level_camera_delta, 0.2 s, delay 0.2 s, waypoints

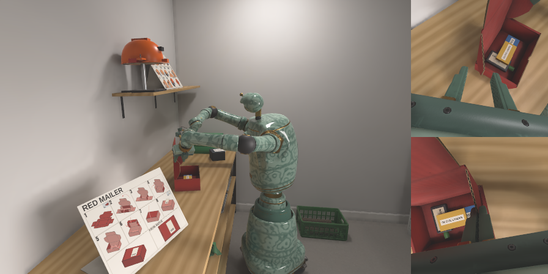R -156 484 1632, -38 93 1, -3 -2 100, 2. L -159 442 1337, -32 75 58, 91 8 41, 40. Base. Camera 668, -1 23 97, 100 3 0

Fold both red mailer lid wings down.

R500501500502500499498 L498508507501494499496 B500500499
